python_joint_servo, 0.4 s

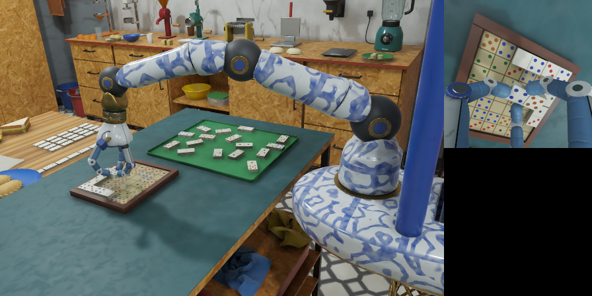R joints -24 59 -2 46 9 69 22, 649 291 56, 5 16 -99, 100 -4 4, 26, tips 0 -19 131, 20 9 132, -20 9 133. Torso joints 511. Base. Camera -110 892 546, 51 -75 -42, -84 -54 -5
arm.servo_j([-0.423, 1.030, -0.028, 0.805, 0.159, 1.204, 0.392])
arm.gripper.move(0.026)
arm.move_thumb(0.000, -0.019, 0.131)
arm.move_index(0.020, 0.009, 0.132)
arm.move_middle(-0.020, 0.009, 0.133)
torso.move(0.511)
base.move(0.000, 0.000, 0.000)

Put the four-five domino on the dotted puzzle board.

arm.servo_j([-0.422, 1.127, -0.008, 0.657, 0.156, 1.239, 0.339])
arm.gripper.move(0.011)
arm.move_thumb(0.000, -0.020, 0.131)
arm.move_index(0.014, 0.008, 0.130)
arm.move_middle(-0.014, 0.009, 0.130)
